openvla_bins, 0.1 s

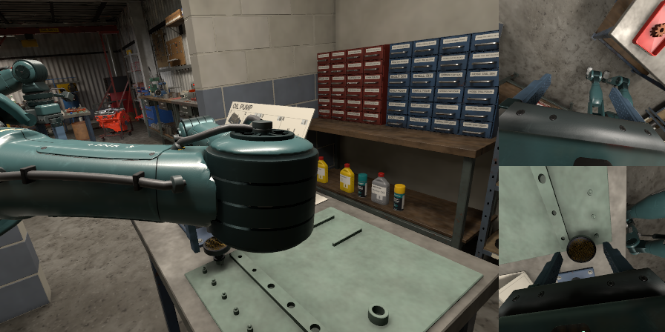R -68 141 574, 10 94 32, -84 26 -48, 76. L -566 -57 842, 10 94 32, 81 11 -57, 110. Base. Camera 376, -10 -94 -33

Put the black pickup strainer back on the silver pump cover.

128 131 129 128 128 128 177 128 128 128 128 128 128 255 128 128 128
